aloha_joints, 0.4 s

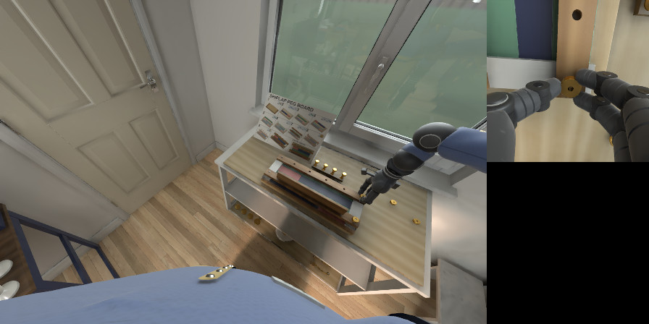R joints 87 68 -101 115 -77 -8 161, 616 -450 830, 1 0 -100, 92 -40 1, 14, tips 0 -19 176, 15 18 177, -15 18 178. Torso joints 702. Base. Camera 131 10 1514, 63 15 -76, 23 -97 -1
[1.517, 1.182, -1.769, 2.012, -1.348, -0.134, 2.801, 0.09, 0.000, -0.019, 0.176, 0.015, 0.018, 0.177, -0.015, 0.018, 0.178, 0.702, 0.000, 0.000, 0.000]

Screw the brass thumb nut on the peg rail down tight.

[1.510, 1.183, -1.768, 2.007, -1.342, -0.134, 2.508, 0.14, 0.000, -0.023, 0.176, 0.015, 0.023, 0.178, -0.015, 0.022, 0.178, 0.706, 0.000, 0.000, 0.000]
